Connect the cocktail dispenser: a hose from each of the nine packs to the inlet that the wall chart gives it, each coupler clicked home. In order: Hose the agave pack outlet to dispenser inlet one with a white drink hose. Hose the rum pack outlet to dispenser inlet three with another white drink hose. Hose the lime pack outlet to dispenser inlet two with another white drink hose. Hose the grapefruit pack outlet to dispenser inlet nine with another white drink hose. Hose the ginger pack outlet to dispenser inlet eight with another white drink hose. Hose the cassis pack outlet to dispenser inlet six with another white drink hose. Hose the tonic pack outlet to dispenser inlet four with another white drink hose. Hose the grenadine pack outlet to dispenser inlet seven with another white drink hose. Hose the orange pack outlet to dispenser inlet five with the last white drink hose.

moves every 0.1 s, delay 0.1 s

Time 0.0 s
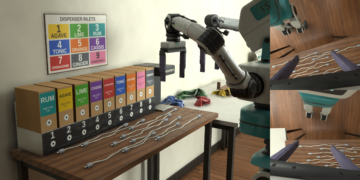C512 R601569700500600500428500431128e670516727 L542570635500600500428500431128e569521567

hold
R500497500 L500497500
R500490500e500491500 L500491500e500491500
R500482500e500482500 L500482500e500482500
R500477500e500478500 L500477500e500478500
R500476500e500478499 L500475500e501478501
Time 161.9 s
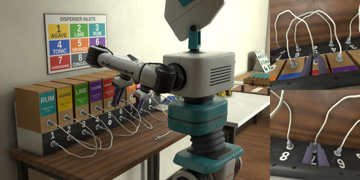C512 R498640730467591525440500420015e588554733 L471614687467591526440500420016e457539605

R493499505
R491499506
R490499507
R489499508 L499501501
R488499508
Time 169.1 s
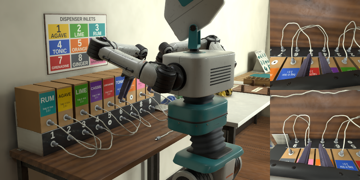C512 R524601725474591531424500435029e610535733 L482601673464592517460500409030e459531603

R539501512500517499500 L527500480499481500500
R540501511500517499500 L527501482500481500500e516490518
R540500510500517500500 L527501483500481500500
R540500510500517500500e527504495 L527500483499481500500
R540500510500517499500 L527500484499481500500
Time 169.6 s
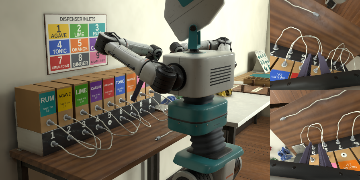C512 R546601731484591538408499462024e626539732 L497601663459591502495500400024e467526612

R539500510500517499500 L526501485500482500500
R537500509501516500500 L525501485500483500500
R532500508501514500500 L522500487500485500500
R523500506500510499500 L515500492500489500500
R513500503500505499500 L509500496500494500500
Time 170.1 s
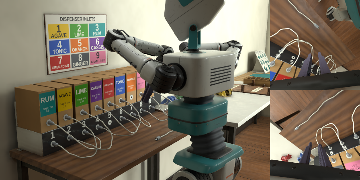C512 R566601736495591541401499490024e640543729 L510601655460591490526500403024e475523621

L503500498
R501500500500501500500
hold
hold
B500500497
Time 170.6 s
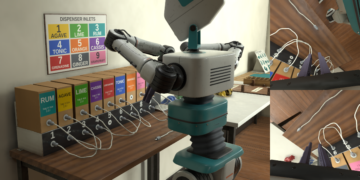C512 R568601737497591541400500493024e643544728 L511601654460591488529500404024e477523622

B500500486
B500500473
B500500468
L501500500 B500500476
hold
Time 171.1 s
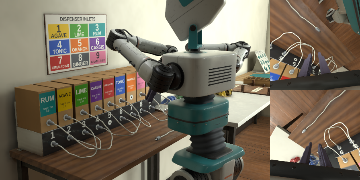C512 R578601737500591541400500501024e650544723 L515601659460591492521500402024e478523629

L499500500500499500500
hold
hold
R500500501 L501500500
hold
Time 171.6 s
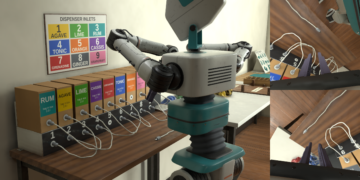C512 R579601737500591541400500502024e652544722 L516601659459591491522500402024e478523630

hold
hold
R504502503500503500500 L503502498500496500500
R509505506500506500500 L505505497500492500500
R514509509500509500500 L508509496500488500500
R518512511500512500500 L511512494500484500500
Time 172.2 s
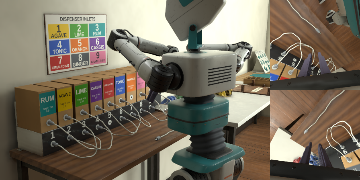C512 R580602738502591541400500506024e653545722 L517602659460591489527500404024e479523631

R519514511500513500500 L511514493500482500500
R518516511501513500500 L511516493500482500500
R517519512501513500500 L511519493500483500500
R517522512500514500500 L510522494500483500500
R517527510500513499500 L510527495500483500500
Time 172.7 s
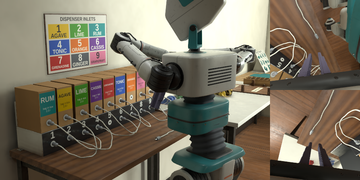C512 R590611744512591540404499529024e657550720 L523611655465591477556500417024e483527636

R515532509501513499500 L509533495500483500500
R512538508501512500500 L507538496500485500500
R509540506500509500500 L506540497500487499500
R504532503500505500500 L504531498500492499500
R501520501500503500500e496500503 L501520499500496500500
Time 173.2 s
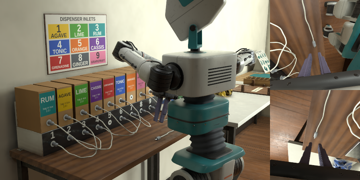C512 R598629749522591536414500551024e657554720 L527629652473590467578500438024e484538642

R500508500e497498502 L500509500
Re500500500
R500500499
L500500500
R500501500 L500501500
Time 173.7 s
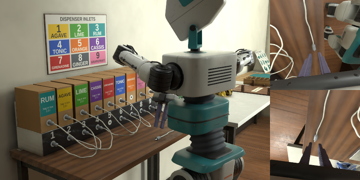C512 R598635749523591536415500553024e655555721 L527635652475590466581500441024e485541643

R500507500500501501500 L499507500
R501514501500503501500 L499513500
R501520501500504500500 L499519500501501499500
R500523501500503500500 L499524500
R500523500500502500500 L499523500
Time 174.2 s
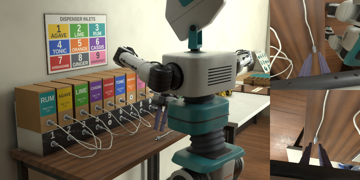C512 R598640750523591535417500556024e654556722 L527640652475591466580500440024e485544644

R500520500 L500520500e505508504
R500514500e495500503 L500514500e504505503
R500508500500500501475 L500508500500500500476
R499504500 L500504500
L500502500
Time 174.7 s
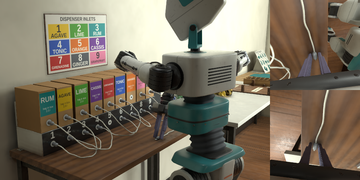C512 R598649750524591534418500558024e651557724 L527649652475591466580500440024e486549645

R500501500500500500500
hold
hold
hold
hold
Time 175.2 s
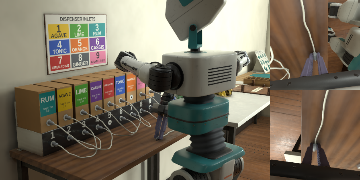C512 R598650749524591534418500558015e650557724 L527650652475591466580500440016e486550645

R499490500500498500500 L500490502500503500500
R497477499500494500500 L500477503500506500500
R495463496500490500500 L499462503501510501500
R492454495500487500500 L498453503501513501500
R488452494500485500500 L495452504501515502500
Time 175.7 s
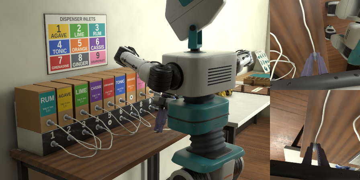C512 R597638748519591537412499548015e655556722 L527637653471591471572501431016e486543644

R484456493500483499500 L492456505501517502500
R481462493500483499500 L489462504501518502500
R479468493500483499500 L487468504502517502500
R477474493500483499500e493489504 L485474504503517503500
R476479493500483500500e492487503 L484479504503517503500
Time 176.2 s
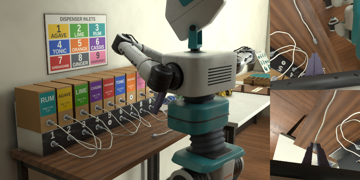C512 R587616745507591541402500518015e657552720 L521616656461591486547506412000e484528638

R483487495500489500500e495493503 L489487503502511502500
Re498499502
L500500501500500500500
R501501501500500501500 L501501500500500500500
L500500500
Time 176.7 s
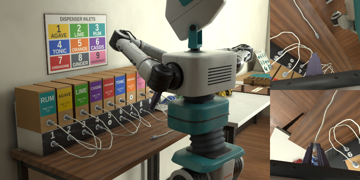C512 R581612743502591542400500505015e654549722 L518612657458590494534510407000e481524634

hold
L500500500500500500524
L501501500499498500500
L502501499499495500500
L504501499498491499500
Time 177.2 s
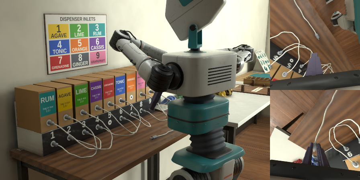C512 R581612743501591542400499505015e655549721 L518612657458590492536509407008e482524634

L505502499497488498500
L505505498497486498500
L506507498497485498500
L506517499497486498500
L505530499497488498500
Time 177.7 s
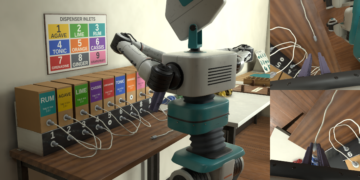C512 R581612743501591542400499505015e655549721 L521614656464591478558503419024e483527636

L504537499498491499500
L502539500500495499500
L501532500
L500521500500499500500
L500511500
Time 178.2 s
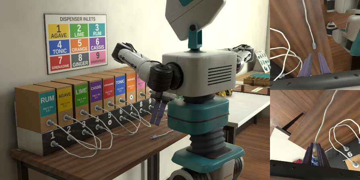C512 R581612743501591542400499505015e655549721 L522633656469591471567500426024e484539642

hold
L500501500
hold
hold
L500504500
L500510500
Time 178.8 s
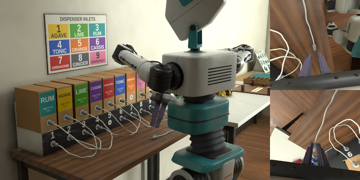C512 R581612743501591542400499505015e655549721 L522635656469590471568500426024e484541642

L500517500501500500500
L500523500
L500524499
L500521500
L500516500
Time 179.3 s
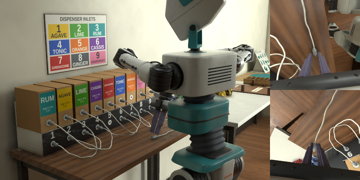C512 R581612743501591542400499505015e655549721 L522644655469591472568500426024e485546644

L500511500500500499476
L500506500
hold
L500501500
hold
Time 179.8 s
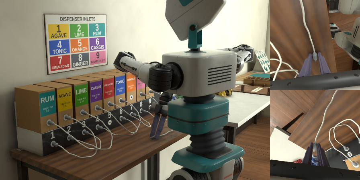C512 R581612743501591542400499505015e655549721 L522650655469591472568500426024e485550645

hold
hold
hold
R499500499500497500500 L500489500500503500500
R498500498500494500500 L500475501500506500500
R496499496500491500500 L499460503501510501500e500470494
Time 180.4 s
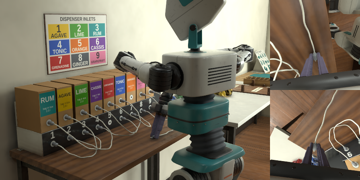C512 R581612743501591542400499503015e655549721 L522648656469591472566500425017e485549645

R492498495500488500500 L498451504501514501500
R488496494500486500500 L494449504501516502500
R484494494500486500500 L491452504502517502500
R481492494500486500500 L487459504503518502500
R479491493500487500500 L485466504503518502500
